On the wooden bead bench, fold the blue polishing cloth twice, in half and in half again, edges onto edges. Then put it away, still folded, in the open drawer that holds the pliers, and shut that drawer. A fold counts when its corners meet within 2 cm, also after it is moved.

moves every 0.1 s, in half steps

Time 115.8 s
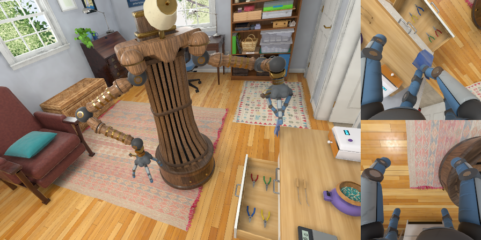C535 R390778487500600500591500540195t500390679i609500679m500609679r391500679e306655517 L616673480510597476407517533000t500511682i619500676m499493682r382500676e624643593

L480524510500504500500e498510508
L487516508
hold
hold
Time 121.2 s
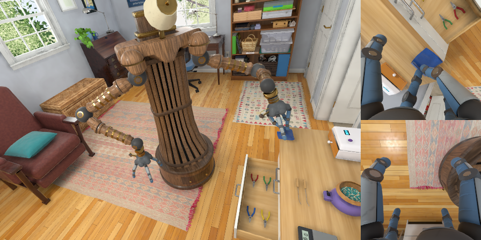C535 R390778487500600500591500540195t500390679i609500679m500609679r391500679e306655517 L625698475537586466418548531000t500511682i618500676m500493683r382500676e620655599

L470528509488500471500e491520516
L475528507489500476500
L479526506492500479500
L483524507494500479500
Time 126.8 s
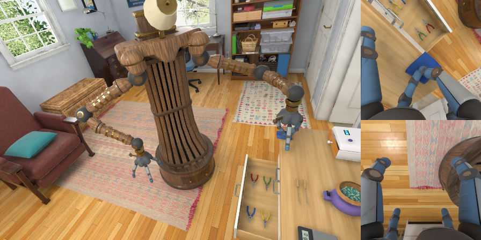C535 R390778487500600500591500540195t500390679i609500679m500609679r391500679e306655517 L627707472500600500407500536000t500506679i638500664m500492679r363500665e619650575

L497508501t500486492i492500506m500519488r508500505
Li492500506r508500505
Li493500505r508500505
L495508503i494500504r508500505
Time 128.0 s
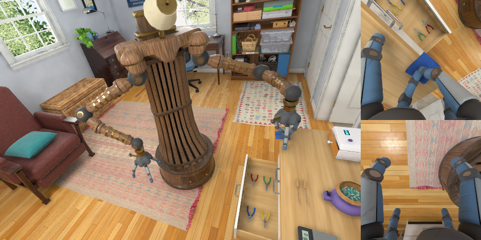C535 R390778487500600500591500540195t500390679i609500679m500609679r391500679e306655517 L625707473501600500407501536000t500505679i622500675m500491679r384500677e619650576

L497488503499500497500t500496495i504500498m500510492r492500496
L497468503497498495500t500511500i515500490m500493498r483500491
L494462505495498488500t500522500i520500486m500480501r478500486
L487470507491500481500i519500486m500480502r480500486
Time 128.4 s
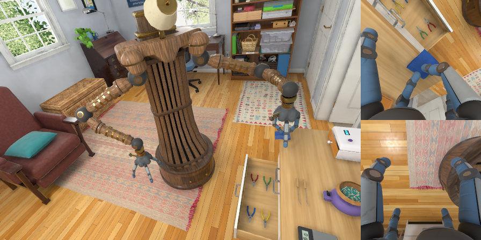C535 R390778487500600500591500540195t500390679i609500679m500609679r391500679e306655517 L624701473508600497407508535020t500520679i637500665m500481678r366500667e620648578

L480486510489500474500t500513501r485500489
L477494514489500469500t500505500i506500495
L475498513487500467500
L476500511486500464500e503498518
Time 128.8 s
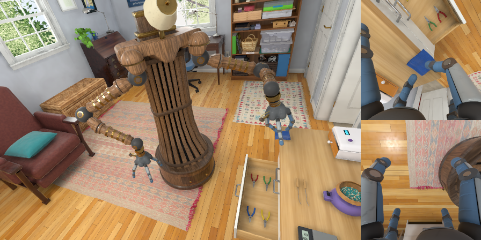C535 R390778487500600500591500540195t500390679i609500679m500609679r391500679e306655517 L620699475532594487412534533038t500529679i645500658m500471679r355500658e621649584

L476502511488500465500e503496511
L475504513487500467500e500500506
L476510511487500467500
L476512511487500467500
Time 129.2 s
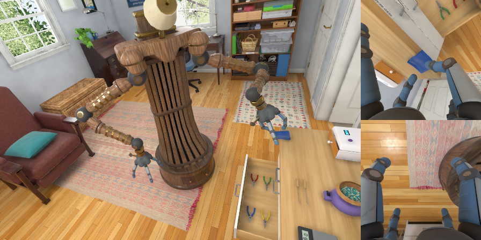C535 R390778487500600500591500540195t500390679i609500679m500609679r391500679e306655517 L616700477555581479424559528038t500529679i646500657m500471679r355500658e621650587

L476516511488500465500
L478520510488500465500
L476522509487500467500e496504478
L478522510487500467500
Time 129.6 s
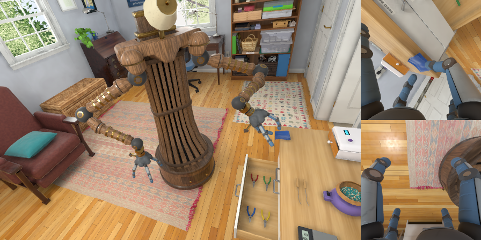C535 R390778487500600500591500540195t500390679i609500679m500609679r391500679e306655517 L612703479572564472440577522038t500529679i646500657m500471679r355500658e620652584

L483524507488500465500
L486528504489500467500
L495532503490500472500
L506534500491500476500
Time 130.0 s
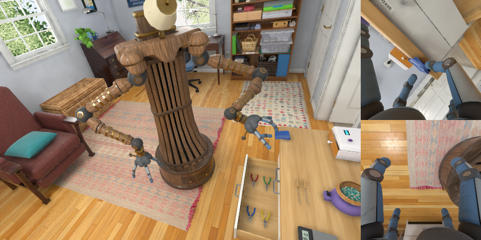C535 R390778487500600500591500540195t500390679i609500679m500609679r391500679e306655517 L611709480586539467463592514038t500529679i646500657m500471679r355500658e618656578

L514522496494500486500
L519506493e502490492
L521498494
L523496493
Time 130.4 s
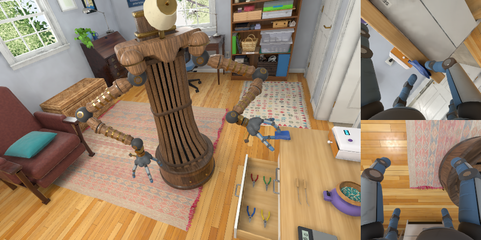C535 R390778487500600500591500540195t500390679i609500679m500609679r391500679e306655517 L615710478587535466467594512038t500529679i646500657m500471679r355500658e618655577

L523496493
L521496492
L514498496
hold
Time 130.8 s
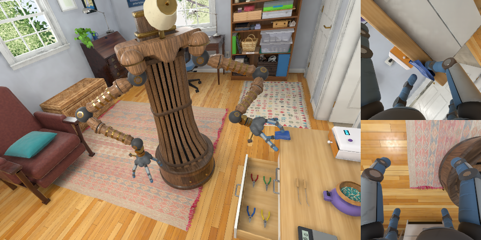C535 R390778487500600500591500540195t500390679i609500679m500609679r391500679e306655517 L619710476587535466467594512038t500529679i646500657m500471679r355500658e618654578

hold
hold
Lt500495500m500506500
L497500501
L495500503501500498500t500495500m500506500
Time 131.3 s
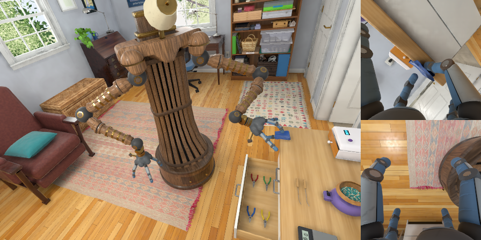C535 R390778487500600500591500540195t500390679i609500679m500609679r391500679e306655517 L619709476587535466467594512029t500524679i646500657m500476679r355500658e618654578

L495498503t500495500m500506499
Lt500495500m500506499
L499498502t500495500m500506500
L497498503t500495500m500505500
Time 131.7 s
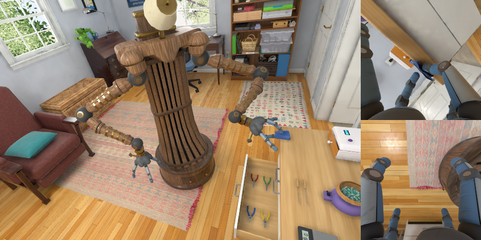C535 R390778487500600500591500540195t500390679i609500679m500609679r391500679e306655517 L619709477588535466468594513017t500518679i646500657m500482679r355500658e618654578

Lt500495500m500505500
L497500501t500495500m500506500
L497498501t500495500m500505500
Lt500495500m500506500
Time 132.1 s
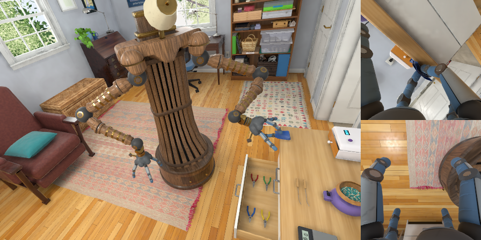C535 R390778487500600500591500540195t500390679i609500679m500609679r391500679e306655517 L618709477588535466468594513004t500512679i646500657m500488679r355500658e618654578

L497498501499500497500t500495500m500506500
Lt500494500m500507501
L499500502500500500500t500493499m500508500
Lt500491499m500509498
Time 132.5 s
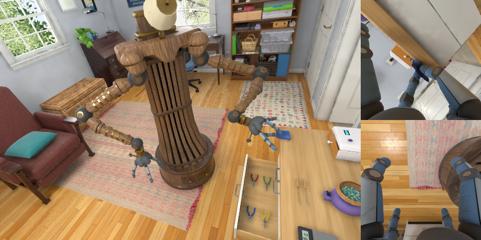C535 R390778487500600500591500540195t500390679i609500679m500609679r391500679e306655517 L618708477588534466468594512000t500510681i646500657m500490683r355500658e618654578

Lt500491497i500500501m500511495
L502502501t500488492i495500505m500520490r504500503
Lt500483489i493500506m500528486r507500506
Lt500482489i491500508m500529485r508500506
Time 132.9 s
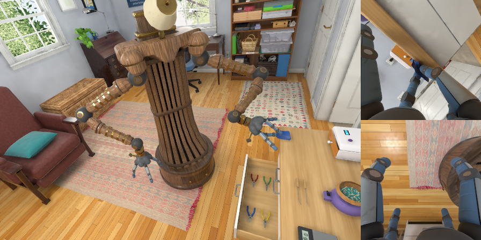C535 R390778487500600500591500540195t500390679i609500679m500609679r391500679e306655517 L617708477588534466468594512000t500509681i641500662m500491683r359500662e618654578

Li492500506r508500506
Lt500482489i492500506r508500506
Li492500506r508500505
L502500501i492500505r508500505
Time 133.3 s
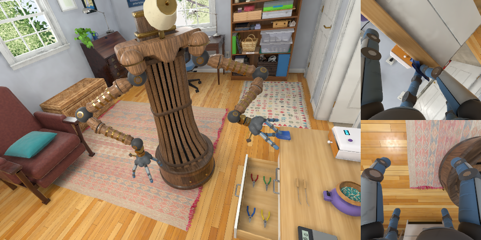C535 R390778487500600500591500540195t500390679i609500679m500609679r391500679e306655517 L618708477588534466468594512000t500511682i632500669m500492683r370500669e618654578

L497490501502500507500r508500505e506486502
L495478503504500514500i498500501r508500505
L492474504507500517500i495500502r509500505
L492476504505500516500i494500503
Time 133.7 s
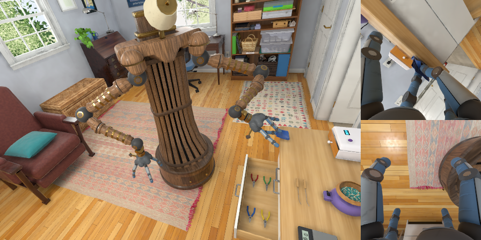C535 R390778487500600500591500540195t500390679i609500679m500609679r391500679e306655517 L616704477584544468459590516000t500511682i624500673m500492683r379500675e620652580

L495486503503500509500r505500502
Li494500503r504500501
Lr503500501
Li496500502
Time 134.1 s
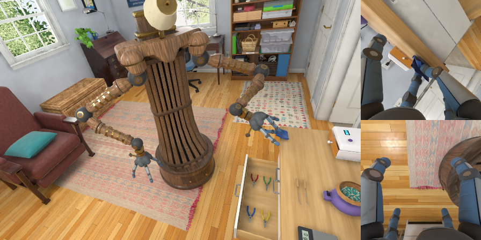C535 R390778487500600500591500540195t500390679i609500679m500609679r391500679e306655517 L616703477583547468456588517000t500511682i618500676m500492683r384500677e620651581

L496500501499500502500i497500501
L483496495504500514500
L469492486511500526500e497500484
L460492481513500531500e496500478
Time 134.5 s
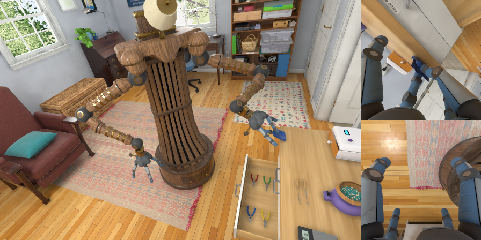C535 R390778487500600500591500540195t500390679i609500679m500609679r391500679e306655517 L611702475575559471445581521000t500511682i615500677m500492683r384500677e620651580

L460494481513500533500e493506477
L462498480511500533500e491510476
L466506475510500528500
L468524463508500521500
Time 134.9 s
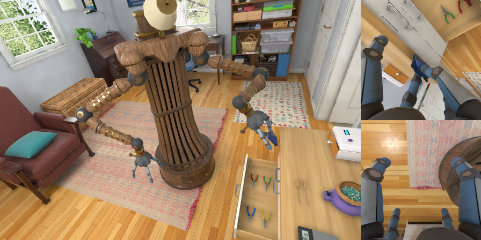C535 R390778487500600500591500540195t500390679i609500679m500609679r391500679e306655517 L603704470560577477428564528000t500511682i615500677m500492683r384500677e617654574

L470542449505500516500
L474550444504500514500e475520446
L474552444503500511500e475516446
L474552444503500511500e472516447
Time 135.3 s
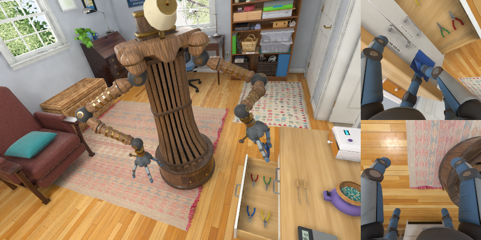C535 R390778487500600500591500540195t500390679i609500679m500609679r391500679e306655517 L596715457551584481422555530000t500511682i615500677m500492683r384500677e612659563

L476552444503500511500
L476552444503502511500
L476552444503502511500
L476552444503500511500e466512449
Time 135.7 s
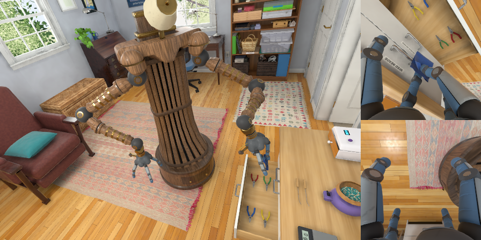C535 R390778487500600500591500540195t500390679i609500679m500609679r391500679e306655517 L590727444543589484417546531000t500511682i615500677m500492683r384500677e604663551

L474554444502500513500e466508449
L476550442502502513500
L477548447503502511500
L484530470
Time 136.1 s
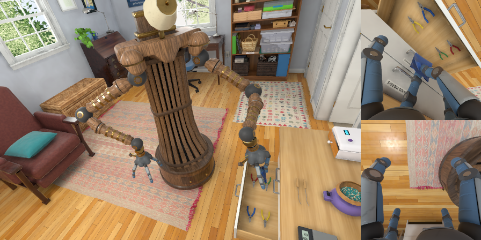C535 R390778487500600500591500540195t500390679i609500679m500609679r391500679e306655517 L584738432535593487413537533000t500511682i615500677m500492683r384500677e596666540

hold
hold
hold
L502502501
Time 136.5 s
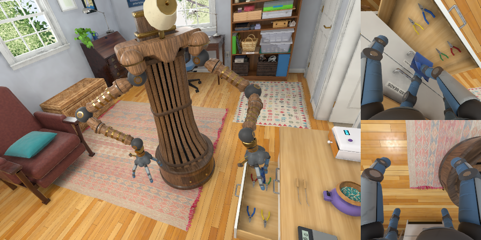C535 R390778487500600500591500540195t500390679i609500679m500609679r391500679e306655517 L584738432535593487413538533000t500511682i615500677m500492683r384500677e595666539

hold
hold
hold
R499504502 L499504502
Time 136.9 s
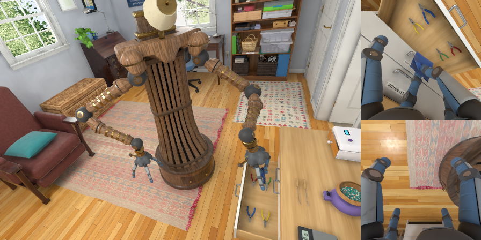C535 R390778487500600500591500540195t500390679i609500679m500609679r391500679e306655517 L584738432535593486414538533000t500511682i615500677m500492683r384500677e595666539

R499516502e501514496 L499516502e499510496
R500532500e501532496 L499530502e499528496
R500546500e501542496 L499544502e499540497
R500552500e504546495 L500552500e497544497
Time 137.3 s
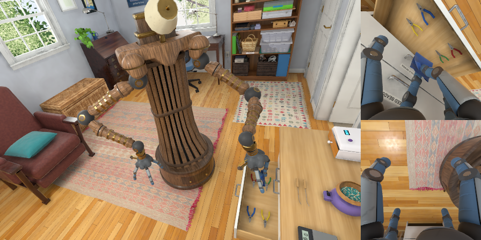C535 R390786487500600500591500540195t500390679i609500679m500609679r391500679e306661517 L584746432535593486413538533000t500511682i615500677m500492683r384500677e595672539

R499550502e502544494 L502550501e497544497
R499544502e501540496 L499542502e499542497
R499540502e501538496 L499538502e499538497
R500540500e501538496 L499540502e499536497
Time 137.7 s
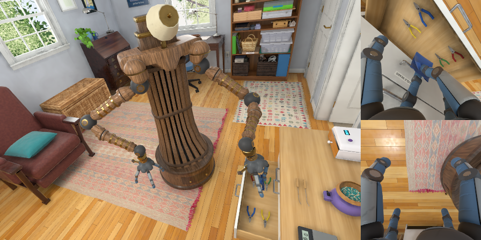C535 R390796487500600500591500540195t500390679i609500679m500609679r391500679e306671517 L584756432535593486414538533000t500511682i615500677m500492683r384500677e595682539

R500540500e501538496 L499540502e499536496
R500534500e499534496 L499534502e501534496
R499522502e497524497 L499520502e501526496
hold
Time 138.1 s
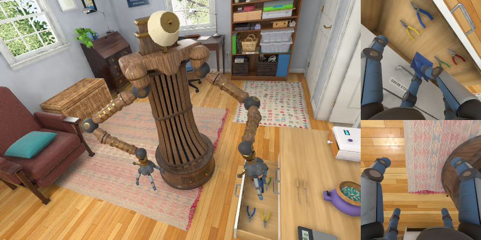C535 R390802487500600500591500540195t500390679i609500679m500609679r391500679e306679517 L584762432535593486414538533000t500511682i615500677m500492683r384500677e595690539

hold
hold
hold
hold
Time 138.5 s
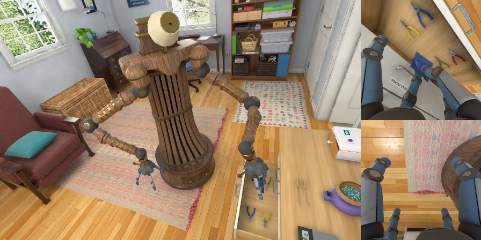C535 R390802487500600500591500540195t500390679i609500679m500609679r391500679e306679517 L584762432535593486414538533000t500511682i615500677m500492683r384500677e595690539

L492526504505500516500
L483552507511500531500
L478560510512500535500
L478560510512500535500
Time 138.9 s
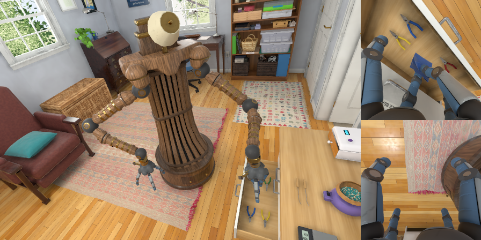C535 R390802487500600500591500540195t500390679i609500679m500609679r391500679e306679517 L580773433514599494408515535000t500511682i615500677m500492683r384500677e592694539

L481562509513500533500e477516487
L481568509511500531500e474514481
L481568509510500528500e469518480
L484568510508500528500e467518477
